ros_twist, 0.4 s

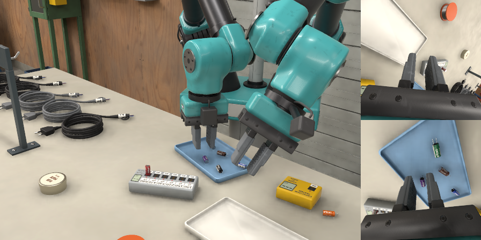R 630 -2 47, 1 0 -100, -53 85 -1, 21. L 836 131 127, 36 -44 -82, 9 -86 50, 20. Camera 1389 225 435, -86 -32 -39, -35 94 -1

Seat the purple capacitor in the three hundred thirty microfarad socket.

right_twist: {linear: {x: 0.001, y: 0.000, z: -0.012}, angular: {x: 0.00, y: 0.00, z: 0.00}}
right_gripper: {position: 0.021}
left_twist: {linear: {x: 0.000, y: 0.000, z: 0.000}, angular: {x: 0.00, y: 0.00, z: 0.00}}
left_gripper: {position: 0.020}
